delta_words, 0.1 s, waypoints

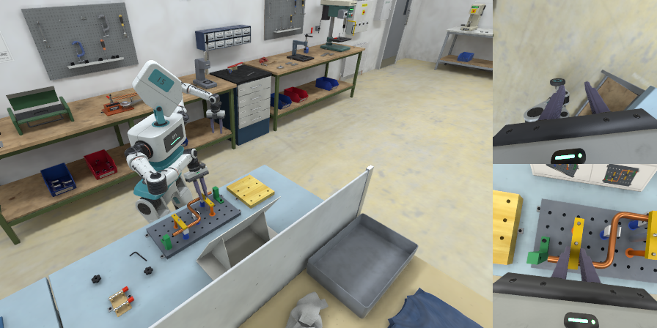R -261 1037 1216, 22 94 -26, -76 0 -65, 24. L -235 964 1875, 0 100 0, 99 0 -15, 50. Base. Camera 1147, -1 56 83, 100 2 0

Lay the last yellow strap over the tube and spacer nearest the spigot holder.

R right 0 tipaway 0 open 14 L right 0 cw 1 B500500500
